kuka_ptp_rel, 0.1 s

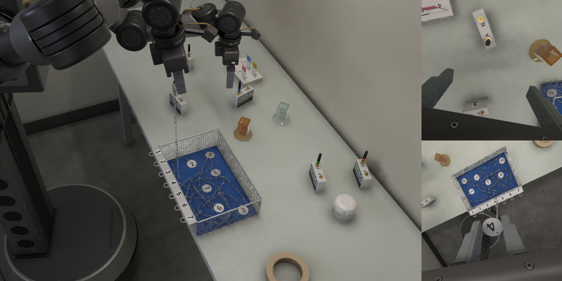R joints 137 40 -116 123 -71 24 -15, 460 -263 1241, 15 5 -99, 12 -99 -3, 29. L joints 41 -10 -6 70 -11 -112 21, 628 124 946, 0 0 -100, 0 -100 0, 110. Torso joints 845. Base. Camera 435 -1095 1956, 8 67 -74, 100 -9 3

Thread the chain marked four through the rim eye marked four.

R: PTP_REL {A1 -0.04, A2 0.04, A3 0.01, A4 0.13, A5 0.03, A6 -0.08, A7 0.09}
R: GRIP(24.1)
